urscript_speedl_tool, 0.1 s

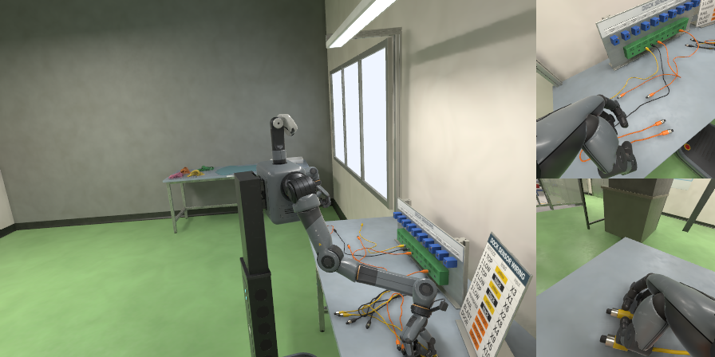R 434 847 925, 27 89 -38, -96 21 -19, 2, tips 18 31 108, 25 56 110, 6 43 75, -13 40 67. L 269 646 1982, -35 90 -26, -94 -32 15, 12, tips 17 -26 107, 26 -66 109, 6 -44 75, -13 -41 67. Base. Camera 849, -2 22 98, 100 9 0

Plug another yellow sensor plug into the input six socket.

speedl(in_tool([0.000, 0.000, 0.000, 0.00, 0.00, 0.00]), a=5) # right
rq_move(255) # right
set_thumb([0.007, 0.040, -0.020]) # right
set_index([-0.010, -0.044, -0.030]) # right
set_middle([0.000, 0.000, -0.010]) # right
set_ring([0.000, 0.000, -0.010]) # right
speedl(in_tool([0.000, 0.000, 0.000, 0.00, 0.00, 0.00]), a=5) # left
rq_move(221) # left
set_thumb([0.000, 0.000, 0.000]) # left
set_index([0.000, 0.000, 0.000]) # left
set_middle([0.000, 0.000, 0.000]) # left
set_ring([0.000, 0.000, 0.000]) # left
set_base([0.000, 0.000, 0.00])
